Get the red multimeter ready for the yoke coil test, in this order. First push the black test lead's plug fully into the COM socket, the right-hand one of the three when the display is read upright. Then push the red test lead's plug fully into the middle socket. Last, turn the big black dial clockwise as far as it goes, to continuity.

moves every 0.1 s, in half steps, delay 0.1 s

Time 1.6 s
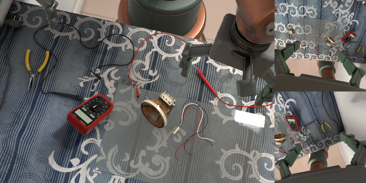C566 R442689383500600500408500540138e434654467 L548665327500600500408500540138e621616375

hold
Le504490498
Le510476494
L500498500e514460490
R510504492496500498460e496500504 L498504504500500500460e512464490
R538520469484500494460e484494510 L492516510500496500460e506484496
R561536453476496492460e478492514 L480540522500492500460e496512504
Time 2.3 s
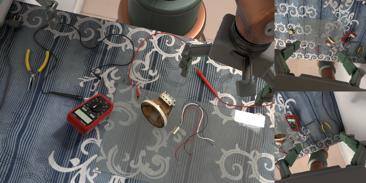C566 R442689383500600500408500540137e434654467 L547665327500600500408500540137e623611374

R567546455476488492460e486498512 L462570538498486502460
R560550469484478496460e498504508 L449596551498480500460
R552556485494464500460 L439612561496478502460
R552564495498450504460 L435620565496476500460
R556574499502436508460 L433622565496476502460
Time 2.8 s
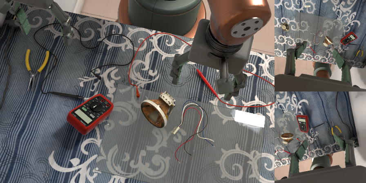C566 R454698375505599488405508529096e432653468 L540680335500600499405501530096e619619376

R562584501504428508460 L433624565496474502460
R566590501504424508460 L435624565496474502460
R568592501504424508460 L435624565496476502460
R568592501504422506466e536506474 L435622565496476502466
R564592501504424506500 L433622565496476504500
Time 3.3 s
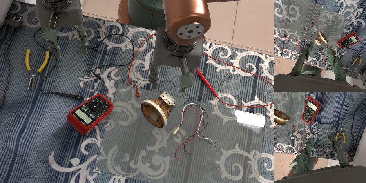C566 R467716375504600493402502479050e435653464 L526706348500600497401501512050e609636383

R558590501506428504500 L435622563496474504500
R550586501504434504500 L441620557496476504500e441562549
R542582501504442502500 L453616543496478502500e447552545
R528574502502452500500 L468602528496482502500e457540539
R518560500502464500500 L484578514496486502500e472530532
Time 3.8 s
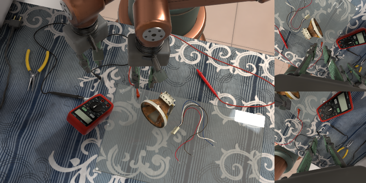C566 R479735375502600499425501434025e443653457 L513732360500600495400499494026e596650393

R508542502500476500500 L494550504498490502500e486518520
R504524500500488500500 L498524500e496508510
hold
hold
hold
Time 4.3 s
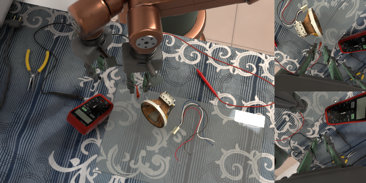C566 R481744375502600500438502422025e447653455 L511743362499600493401498487026e592654397

R498508500 L502508498
R498518500 L502520498498500500500
R500534500 L500534498e490498498
R502542500 L498542498e488490492
R502538502 L498538496e486486488
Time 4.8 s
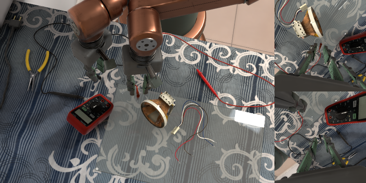C566 R481747375502600500438502422025e448654455 L511747362499600493401498487026e591655397

R500530502500500500500 L500528496500500502500e490488488
L500516498e496492492
hold
hold
R498500500
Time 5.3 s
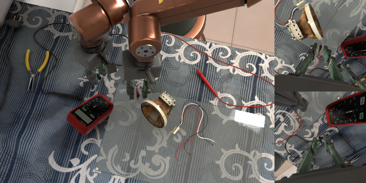C566 R481752375503600501438502422025e452655454 L511752361499600492401498487026e589652395

hold
R498500500500500500474 L500498502500500500474
hold
hold
hold
L500500500
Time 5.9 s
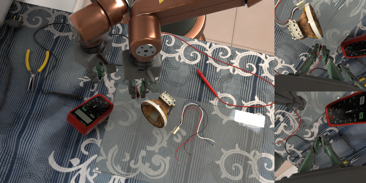C566 R481752375503600501438502422010e452655454 L511751361499600492401498487011e590652395

hold
hold
hold
R500498500 L500498500
R500490500 L500488500
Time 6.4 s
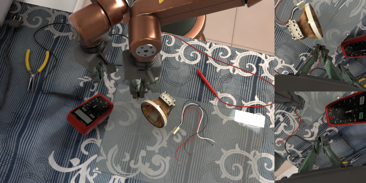C566 R481752375503600501438502422008e452655454 L511751361499600492401498487008e590652395

R500476500500502500500 L502470502
R502450496496510504500 L508438500502500504500
R508430490492524508500 L520410498502500508500
R516420478478550516500 L542396493504500514500
R522424468466578522500 L566400487506500518500e622462478
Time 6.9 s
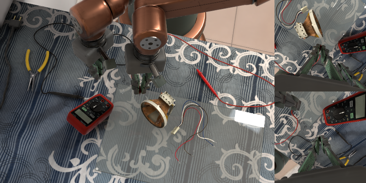C566 R481744374500600497432498427008e449654455 L512741361496600493401495487008e595650393

R529444458452596523500 L594420479506500520500e640458488
R531466456444602521500 L608440475506500522500e646454500
R526486462448584515500 L600460477506500518500
R520496474458562509500 L576474483504500514500
R512500486474534504500 L542486491
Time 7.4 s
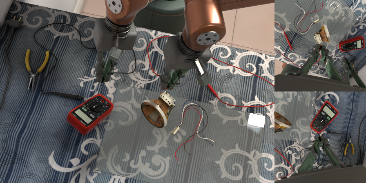C566 R486735366476593473405472486008e458662461 L531726357481598496403481487008e623642391

R504502494 L516494496502500502500
L502498500
R498500500500500500500
hold
hold
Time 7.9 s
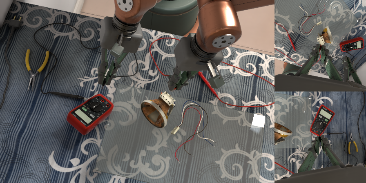C566 R487735365472591468405470499008e462664463 L535725356480598497403479487008e629640392

R500500500
R498506498
R494514494
R490528490
R488540486
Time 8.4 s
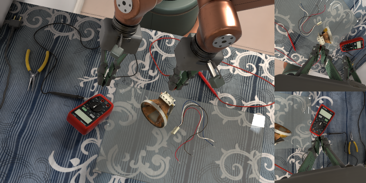C566 R487736364472591468405470499008e463664462 L535725356480598497403479487008e629640392

R486546484
R488542486500500500500
R490530490
R494520494
R496510496
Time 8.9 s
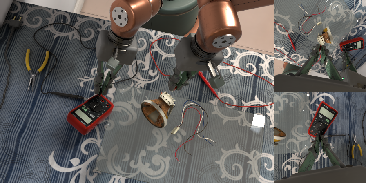C566 R484744361472591468405470499008e466663460 L535725356480598497403479487008e629640392

R496508498
hold
hold
R498500502
R500494504
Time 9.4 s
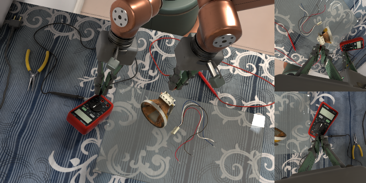C566 R485744361472590468405470499008e466663460 L535725356480598497403479487008e629640392

hold
R500494500
R498502498
R498506496
R498510496
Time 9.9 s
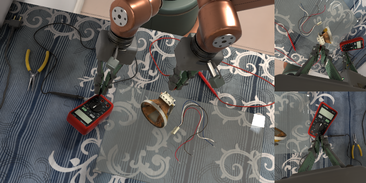C566 R484744361472591468405470499008e465663460 L535725356480598497403479487008e629640392

R498508496
hold
hold
hold
R500500502
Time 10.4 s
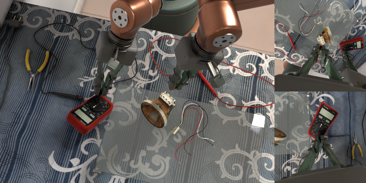C566 R484744361472590468405470499008e466663459 L535725356480598497403479487008e629640392

R500494506
R500496510
R500496510
R498504508
R496508502
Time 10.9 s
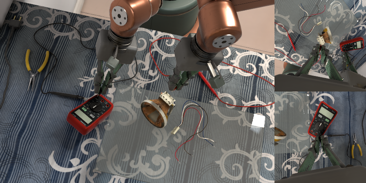C566 R484744362472591468405470499008e465663460 L535725356480598497403479487008e629640392

R496510498
R498508498
R498506498
hold
hold
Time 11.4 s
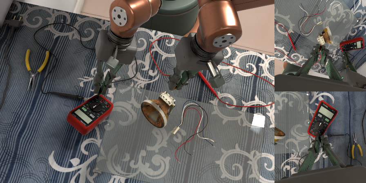C566 R484745362472590468405470499008e466663460 L535725356480598497403479487008e629640392

hold
R500500502
R502494504
R502492504
R502494500
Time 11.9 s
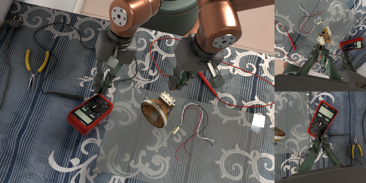C566 R484745362472591468405470499008e465663461 L535725356480598497403479487008e629640392

R500500496
R498508494
R496508496
R496508498
hold
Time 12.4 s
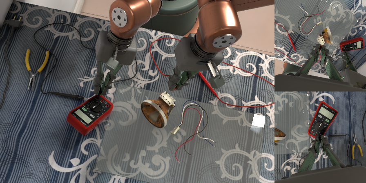C566 R484745361472591468405470499008e466663460 L535725356480598497403479487008e629640392

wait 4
R498508500
hold
R496506500
R496504498
R496506500
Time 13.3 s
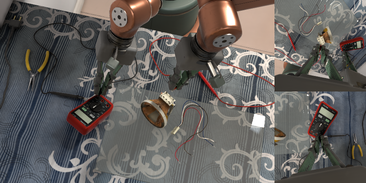C566 R484745361472590468405470499008e466663460 L535725356480598497403479487008e629640392

R494506502
R494506504
R496506504
R498508504
hold
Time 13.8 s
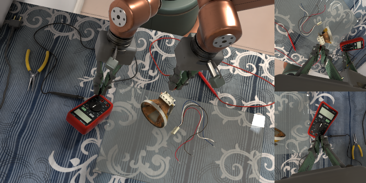C566 R484745361472590468405470498008e466663460 L535725356480598497403479487008e629640392

R500508502
R500508502
R502508502
R500508500
R498508500
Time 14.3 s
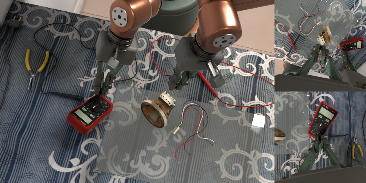C566 R484745361472590468405470499008e466663460 L535725356480598497403479487008e629640392

R496506500
hold
R494504498
hold
R492504500
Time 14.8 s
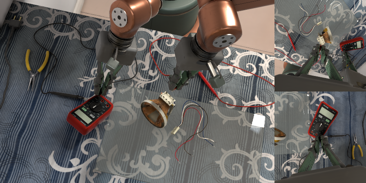C566 R484745361472590468405470499008e466663460 L535725356480598497403479487008e629640392

R490504502
hold
R492506504
R494506500
R496506500
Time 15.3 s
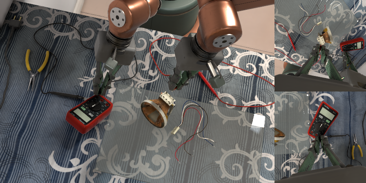C566 R484745361472591468405470498008e466663460 L535725356480598497403479487008e629640392

hold
hold
R496506500
hold
R496508500
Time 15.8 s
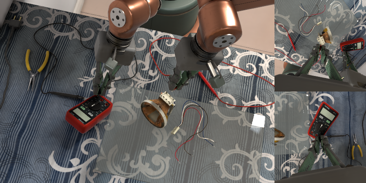C566 R483745361472590468405470499008e466663460 L535725356480598497403479487008e629640392

hold
R496510500
R498510502
R500508506
R502508506
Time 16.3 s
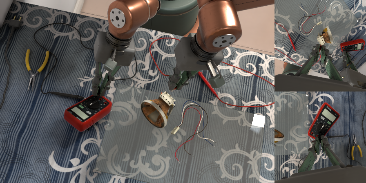C566 R483745361472590468405469499008e466663460 L535725356480598497403479487008e629640392

R502508506
R500508504502500500500 L500500500
R498508502500500500500
R498508500500500502500
R498508498
